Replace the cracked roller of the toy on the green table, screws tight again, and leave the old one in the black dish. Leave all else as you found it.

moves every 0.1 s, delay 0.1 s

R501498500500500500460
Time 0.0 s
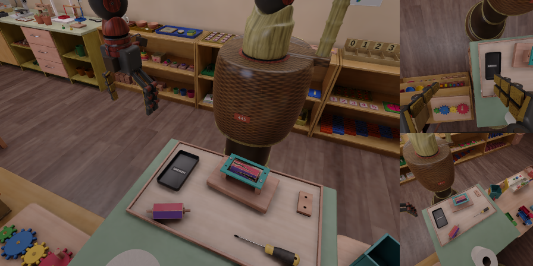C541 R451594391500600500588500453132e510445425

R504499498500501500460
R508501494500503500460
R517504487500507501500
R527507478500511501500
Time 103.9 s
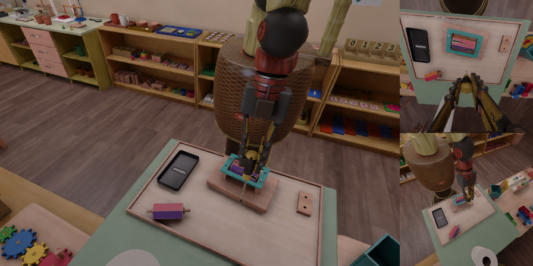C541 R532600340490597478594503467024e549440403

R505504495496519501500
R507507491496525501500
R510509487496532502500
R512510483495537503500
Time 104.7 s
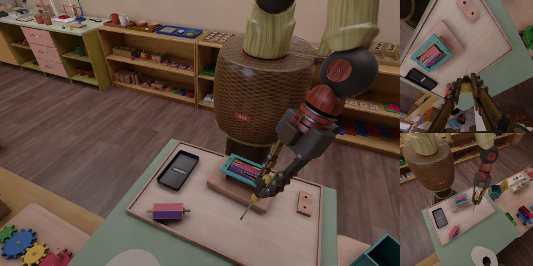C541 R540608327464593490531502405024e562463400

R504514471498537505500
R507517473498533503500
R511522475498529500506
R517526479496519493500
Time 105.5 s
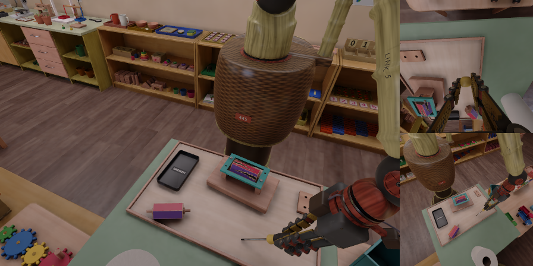C541 R552628306472595513459500409025e565488373

R510532496492499484500
R506526499494499487500
R503517500495499491500
R501508501
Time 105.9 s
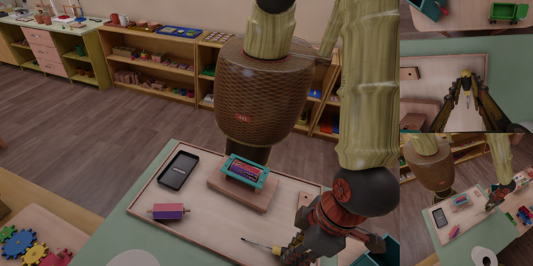C541 R557641304492600504459501409025e560494371

R500502502498500497500
hold
hold
R499499501500500500519
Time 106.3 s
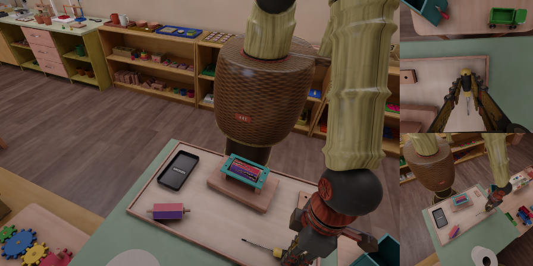C541 R557644304497600502459500409024e559494371

hold
hold
R500498501499500499500
hold
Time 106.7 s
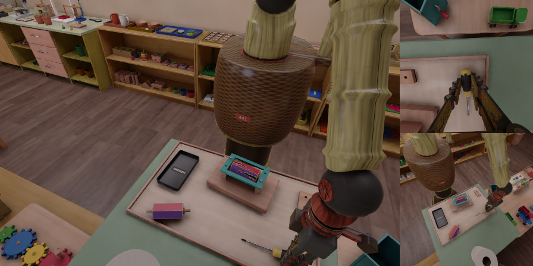C541 R557644304496600502459500409024e559495371

hold
hold
hold
hold
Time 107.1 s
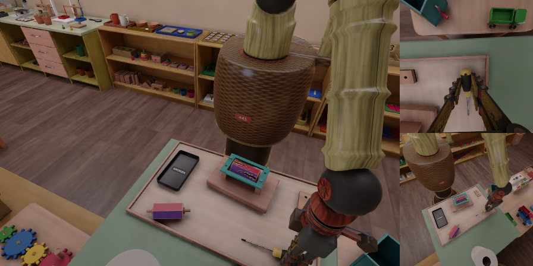C541 R557644304496600502459500409024e559494371

hold
hold
hold
hold
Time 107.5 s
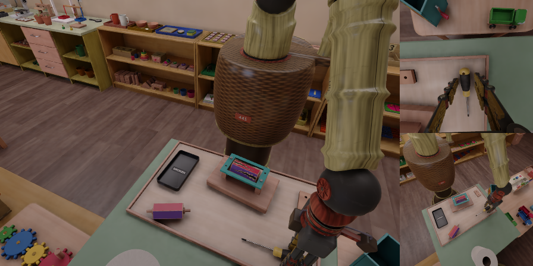C541 R557644304497600501459500409044e559494371

hold
R500491501
R499482502
R497471507
R494466515500501500540
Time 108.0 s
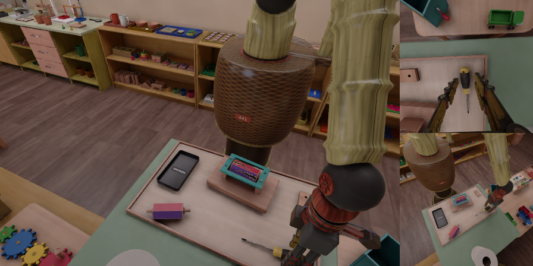C541 R557640304497600501459500409044e559492372

R489468529500502499540
R484474542500503499540
R481479549500503499540
R481481550500503499540
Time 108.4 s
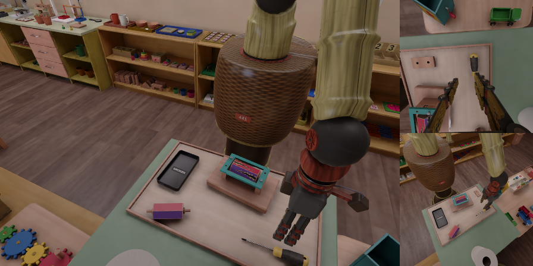C541 R552628317498600500456499410044e556479382

R481485551501504499540
R480488552501504500540
R480489552501504500536
R480488552500503499500
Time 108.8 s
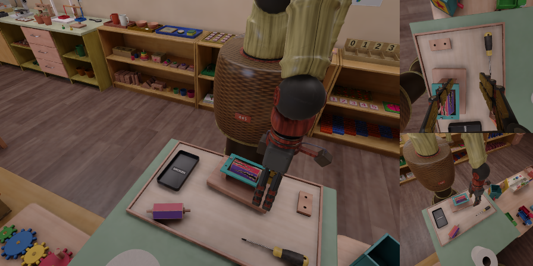C541 R544622339499600500451499413074e552468397

R482489548500503499500
R485491541501503500500e495489524
R489494528501502500500e497494516
R493496517501501500500e498497508
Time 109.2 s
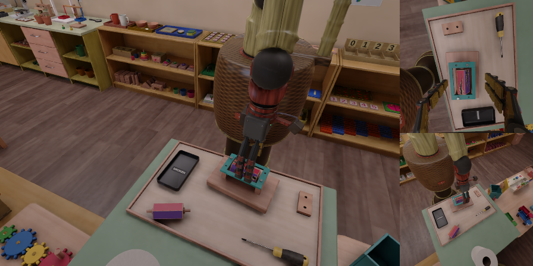C541 R537619357500600499447499415097e549461410

R497497508e499499502
Re500500499
hold
hold
